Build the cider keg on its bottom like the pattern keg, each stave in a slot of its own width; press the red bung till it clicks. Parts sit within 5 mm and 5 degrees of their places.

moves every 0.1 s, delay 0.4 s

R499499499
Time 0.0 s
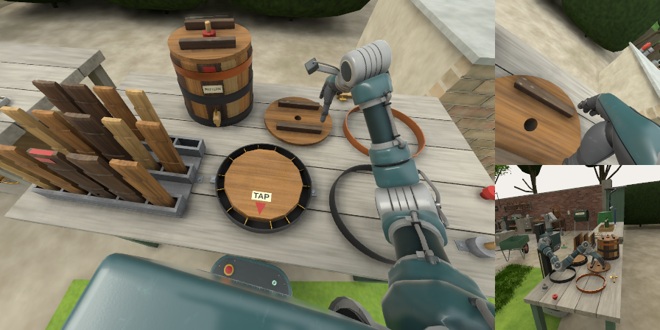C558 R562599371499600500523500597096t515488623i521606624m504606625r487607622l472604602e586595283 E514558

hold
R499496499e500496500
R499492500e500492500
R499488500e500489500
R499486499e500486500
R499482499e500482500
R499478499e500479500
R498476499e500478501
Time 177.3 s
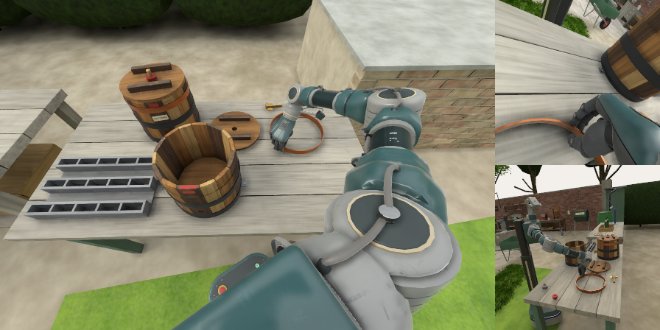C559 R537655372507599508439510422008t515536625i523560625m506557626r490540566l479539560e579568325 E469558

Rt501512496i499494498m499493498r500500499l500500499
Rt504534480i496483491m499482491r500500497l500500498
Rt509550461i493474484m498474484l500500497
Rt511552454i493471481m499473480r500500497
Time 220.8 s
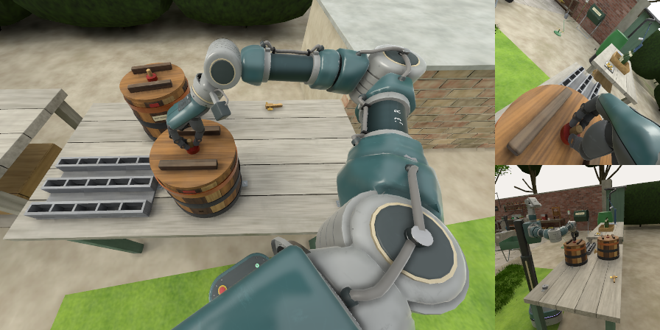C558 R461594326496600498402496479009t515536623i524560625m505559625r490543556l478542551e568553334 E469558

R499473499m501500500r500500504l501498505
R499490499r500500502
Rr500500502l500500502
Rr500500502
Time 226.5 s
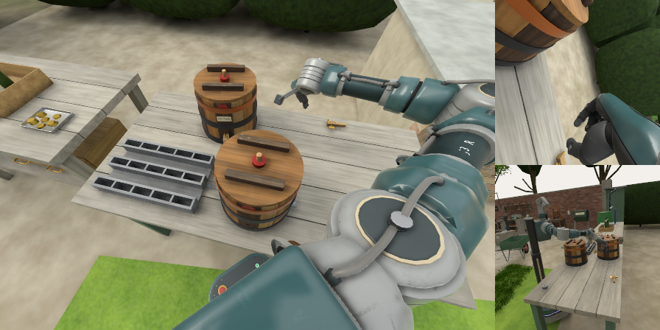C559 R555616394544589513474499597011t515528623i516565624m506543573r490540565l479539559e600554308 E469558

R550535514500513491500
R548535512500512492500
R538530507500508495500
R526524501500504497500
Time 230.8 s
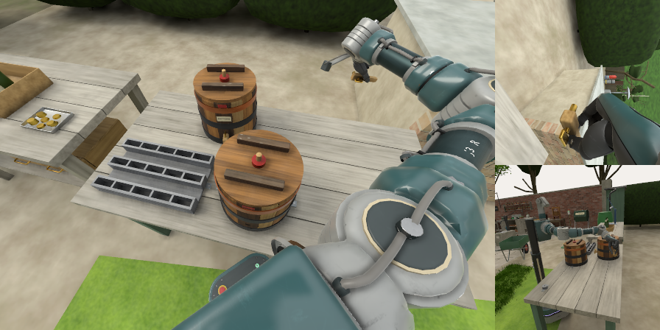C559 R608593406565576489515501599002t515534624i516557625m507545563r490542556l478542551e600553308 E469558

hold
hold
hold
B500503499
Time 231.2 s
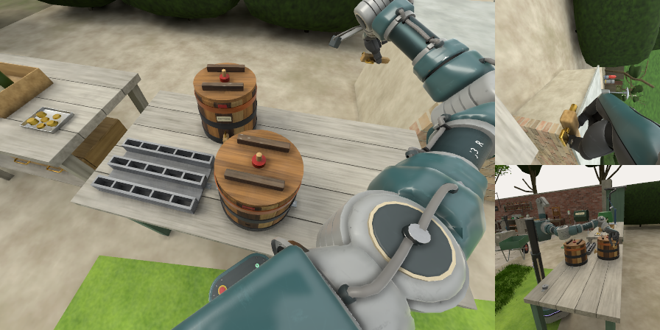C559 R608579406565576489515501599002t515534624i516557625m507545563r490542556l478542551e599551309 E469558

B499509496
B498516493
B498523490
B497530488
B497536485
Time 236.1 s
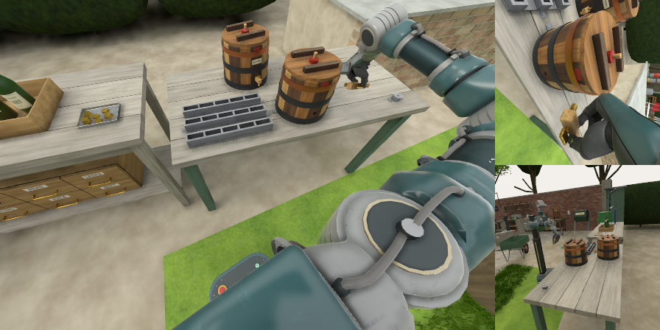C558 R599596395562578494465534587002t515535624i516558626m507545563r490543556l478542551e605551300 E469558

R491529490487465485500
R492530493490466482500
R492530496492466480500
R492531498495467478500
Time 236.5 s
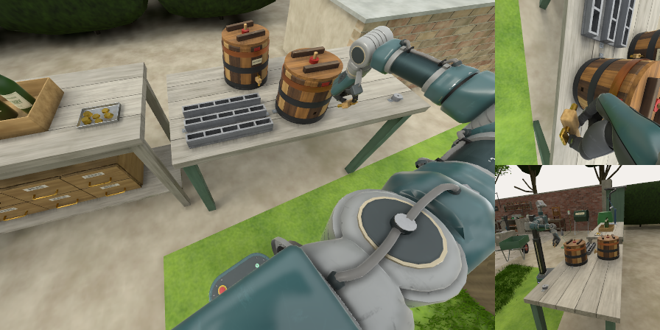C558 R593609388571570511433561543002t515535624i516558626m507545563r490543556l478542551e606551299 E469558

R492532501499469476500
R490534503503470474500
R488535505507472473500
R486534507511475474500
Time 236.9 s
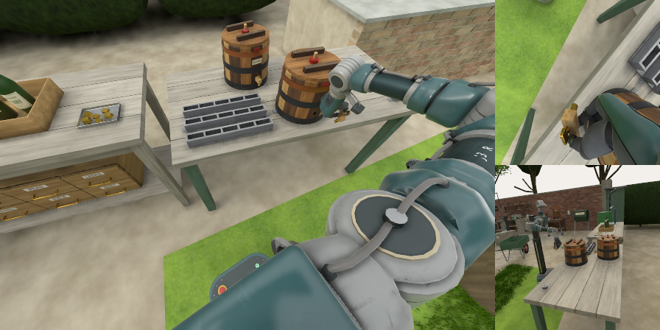C558 R591620386576555535439579505002t515535624i516558626m507545563r490543556l478542551e604552302 E469558

R484531510513478476500e481521521
R485522516510485484500e480519520
R488511521506492493500e483514516
R494504514e490508509
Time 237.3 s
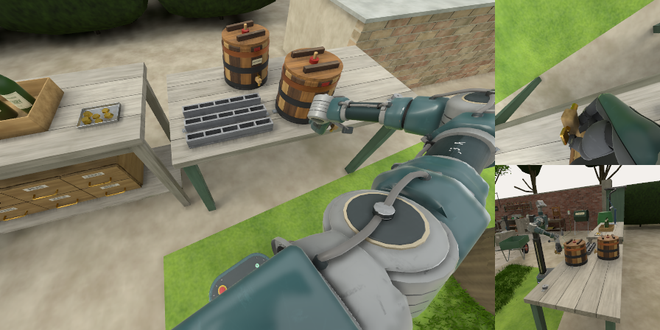C558 R587633389569526568475596489002t515535624i516558626m507545563r490543556l478542551e601556306 E469558

Re496502504
hold
hold
R500500499500497500500
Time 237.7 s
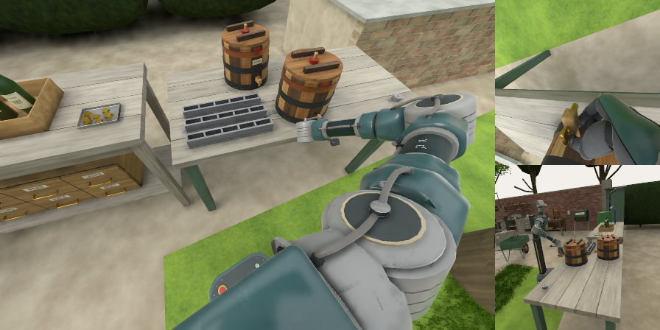C559 R580643398554500584500600500002t515535624i516558626m507545563r490543556l478542551e594564314 E469558

R501501499500495500500
R501501498500494500500
R501500498500494500500
R499500501499496500500
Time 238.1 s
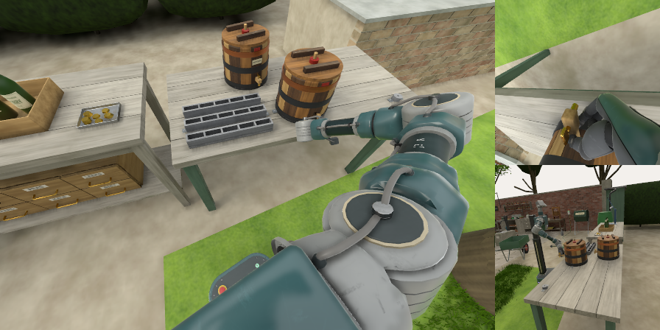C559 R580643398554500584500600500002t515535624i516558626m507545563r490543556l478542551e593564315 E469558

R498500503
R498499503
hold
hold
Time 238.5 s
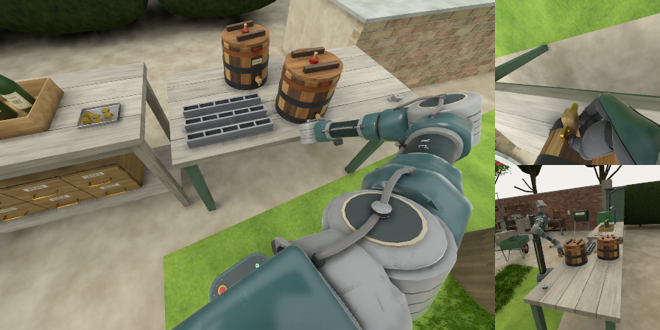C559 R580644398546500589500600500002t515535624i516558626m507545563r490543556l478542551e594563313 E469558

hold
R499499502501500500500
R498499505
R497499508
R497499508
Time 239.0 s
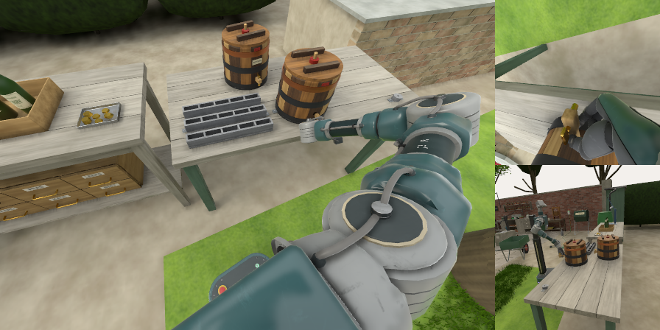C559 R580644400546501589500600499002t515535624i516558626m507545563r490543556l478542551e594563313 E469558

hold
R499498501
R500498499
hold
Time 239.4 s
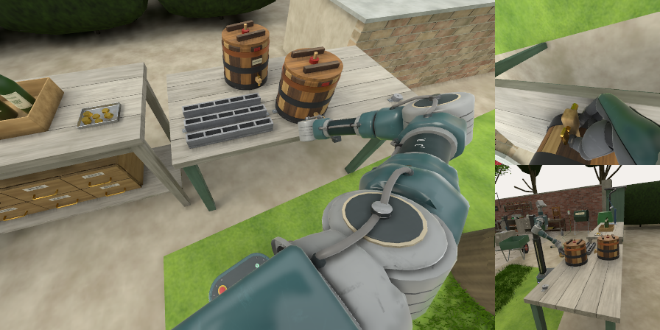C559 R579644402546500589500600500002t515535624i516558626m507545563r490543556l478542551e593564314 E469558

R500499500
R498499504
R496498509
R496498511
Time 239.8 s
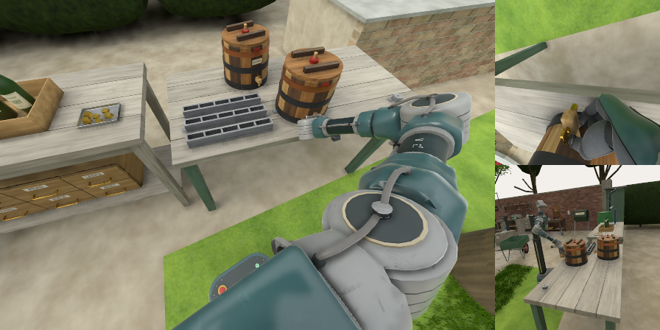C559 R579644403546501589500600499002t515535624i516558626m507545563r490543556l478542551e592564315 E469558

R497499509
hold
hold
R500498499
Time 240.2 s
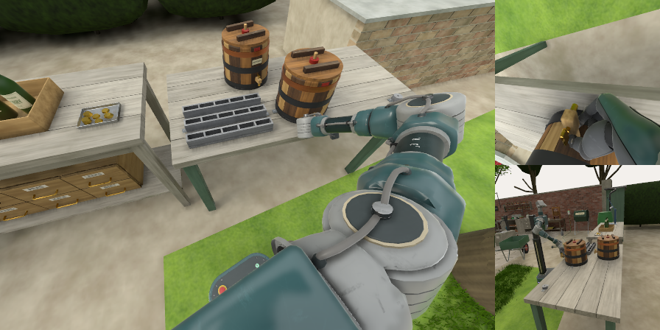C559 R578644406546501589500600499002t515535624i516558626m507545563r490543556l478542551e591565316 E469558

Rt503518494i504480492
hold
hold
hold
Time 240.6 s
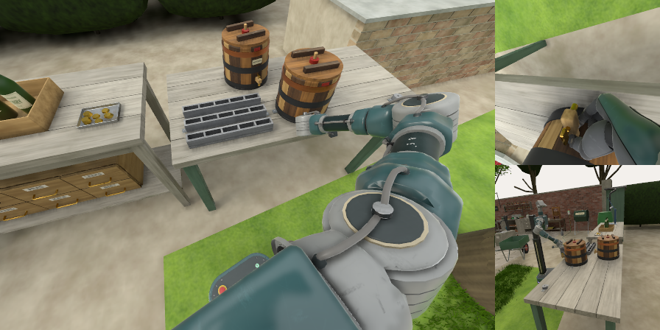C559 R577644408546501589500600500002t515535624i516558626m507545563r490543556l478542551e590566317 E469558

R501499499t501515495
R501500499t500506498i498492497
Rt500499500i500501500
R501500499t500499500
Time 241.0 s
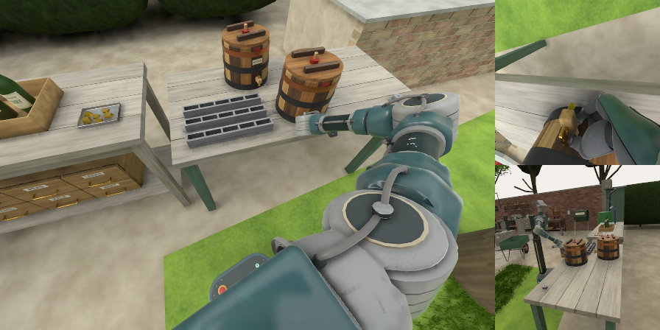C559 R577644408546501589499600500001t517535624i520558626m507545563r490543556l478542551e590566317 E469558

R499500499t500499500i501502500
R497500498t500498500i500502500
R495499497t500496500i500504500m500500501r500500501
R493499496t500494500i498506499m500499505r500499502l500499501
R491498494t499496500i497505499m500500506r500498506l501498505
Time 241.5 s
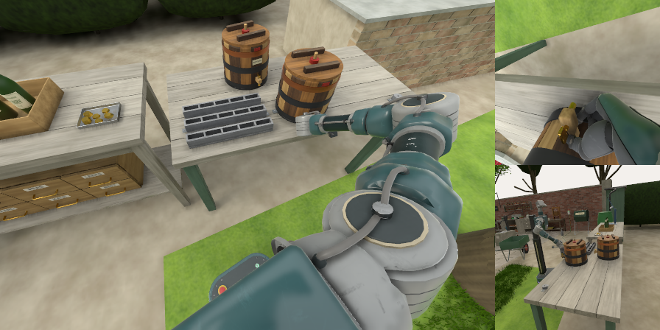C559 R578644408546500589500600500004t517533624i520560626m507545563r490543556l478542551e590566317 E469558

R489498491m500500506r500499504l500498504
R491498484i497500500m500500506l501498504
R494498479r500498503l501498503
R498498484m500499503r500498504l501499503
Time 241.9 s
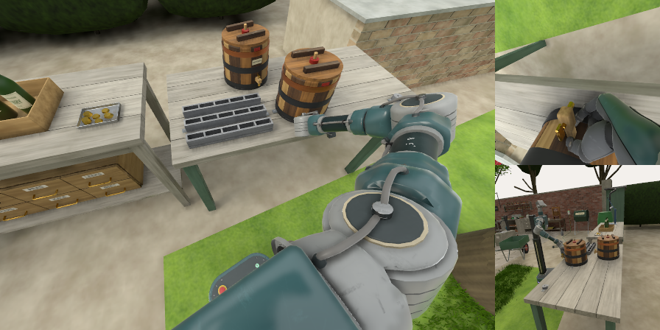C559 R576644407546500589500600500010t516530624i520564626m507545565r490542557l478541551e589566318 E469558

R499499493
Rm500500501r500500502
Rl500501501
Rr500501501
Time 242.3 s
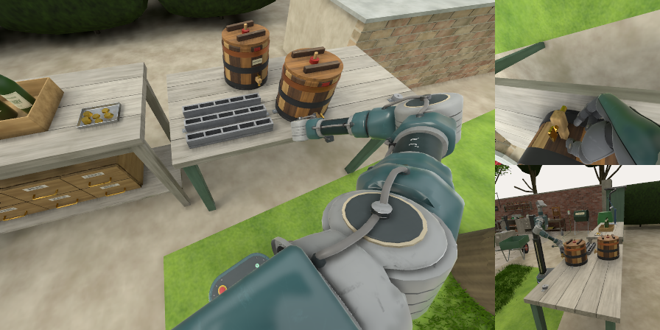C559 R572644401546501589500600500013t516528624i516567626m507544573r490540562l479538557e591566316 E469558

Rr500501501l500501501
R502499491t499505500i500494500
R505500479
R511500472i500494500
R516500475t500504500i500495500
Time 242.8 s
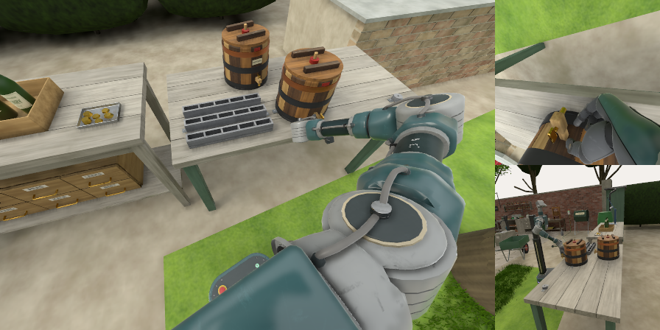C559 R572644400546500589500600500013t516528624i516566626m507544574r490540565l479539559e591565316 E469558

R519501485t500504500
R520502497t500502500
R517501504t500505499i501493498
R508500506t500502500i500499500
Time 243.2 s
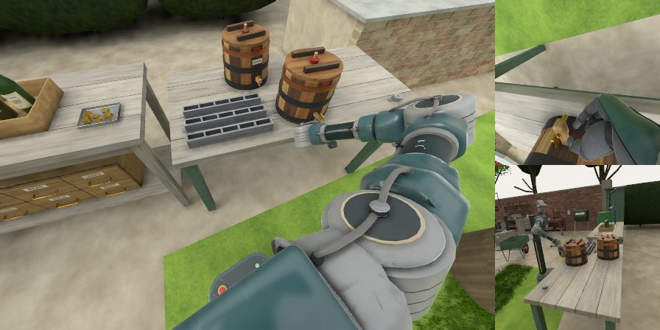C559 R574644395546501589500600499006t515532624i516561626m507544574r490540566l479539559e594564313 E469558

R499499507t500501500
R495498508
R496497508
R496497508i500502500
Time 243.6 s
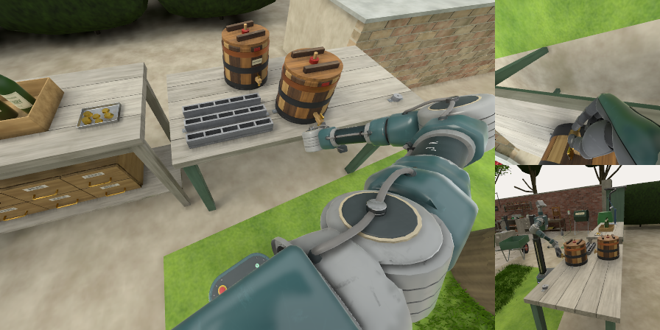C558 R582645391546500589500600500001t515535624i516557626m507544574r490540566l479539559e598562310 E469558

R495497508
R494497508
R496497508
R497498507
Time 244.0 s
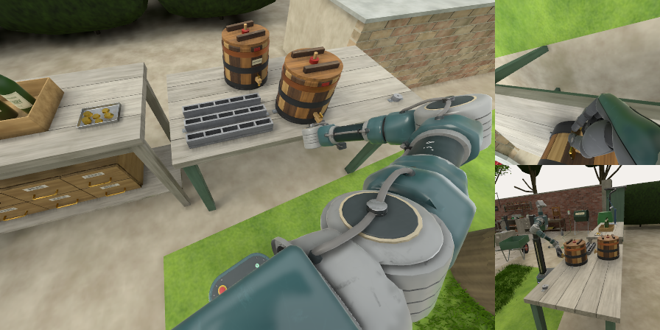C558 R582645394546500589500600500000t515537624i516556626m507544574r490540566l479539559e596562311 E469558

R498498505
R498498504
hold
Ri499503501
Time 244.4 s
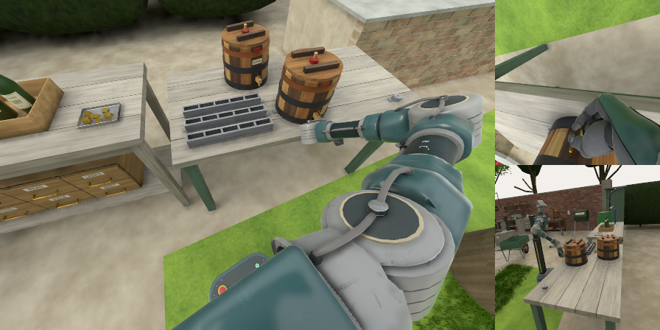C559 R580644398546500589500600500000t515537624i516557626m507544574r490540566l479539559e595563313 E469558

hold
R499498501t500494500i497511501
R500498496t500488500i497519500
R502496487t500483500i497526499
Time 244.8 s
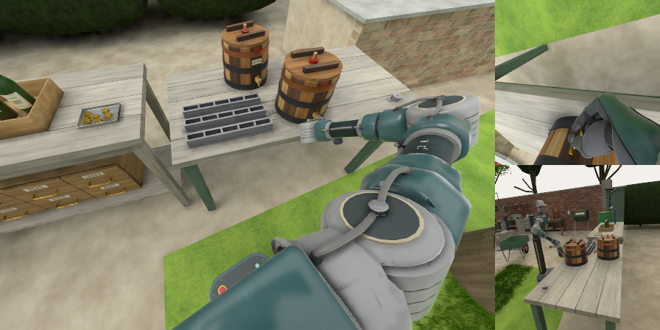C558 R580644399546501589500600499000t515537624i517555625m507544574r490540566l479539559e594564314 E469558

R505493474t500482500i498530498
R501488465t500484500i500515500
R490484463t500490500i501503501
R478482466i501495501
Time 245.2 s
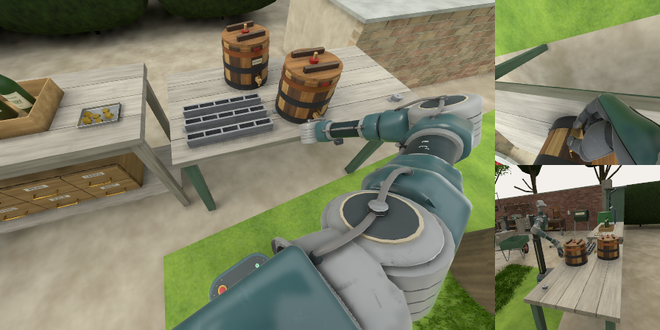C558 R580644398546501589500600499011t515529624i515567625m507544574r490540566l479539559e595563313 E469558

R471481469i501496501
R470482473
R473484477
R481489483
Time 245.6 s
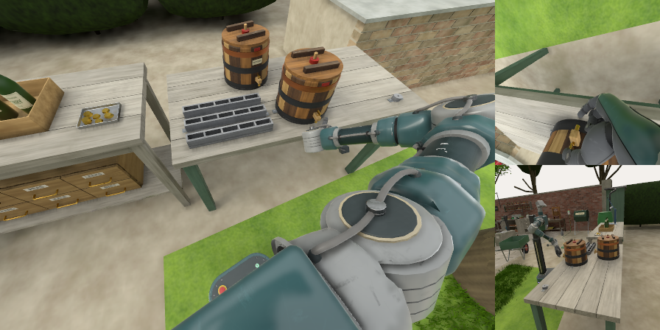C558 R579640387546501589500600499038t515512624i514587625m507544574r490540566l479539559e600559307 E469558

R491495491
hold
hold
hold
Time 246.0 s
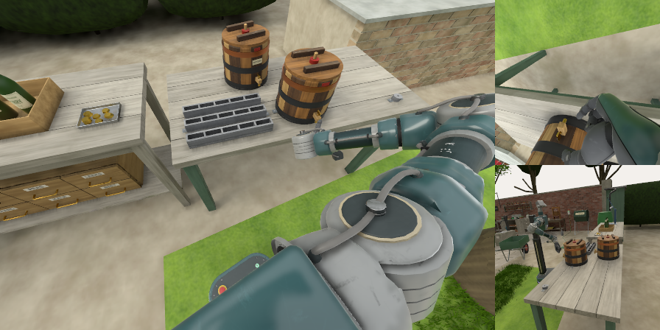C558 R567632374546501589500600499038t515511624i515583626m507544574r490540566l479539559e601558306 E469558

hold
hold
hold
hold
